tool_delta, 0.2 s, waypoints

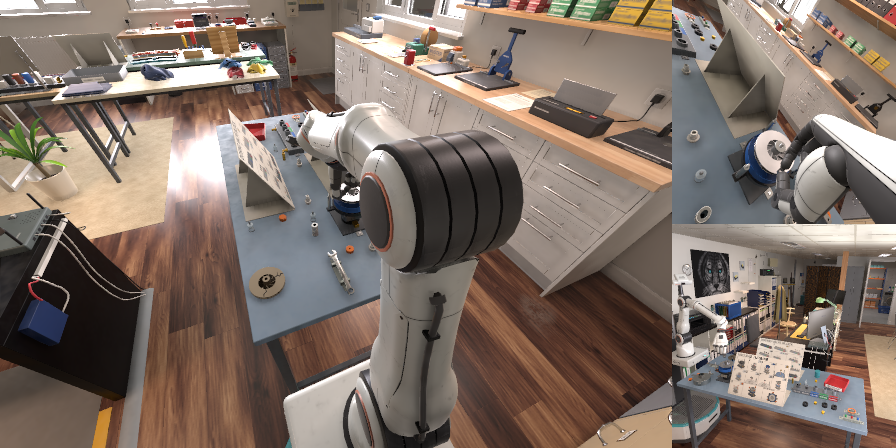R 31 520 658, 0 100 0, 62 0 78, 0, tips 24 51 155, 26 78 157, 9 64 90, -15 61 80, -32 59 72. Base. Head -22 45. Camera 689, 0 71 71, 100 0 0

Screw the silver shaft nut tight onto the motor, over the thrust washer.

R498557489499500499500t501508497i501493496m500500500r501500501l501500501 B500500500
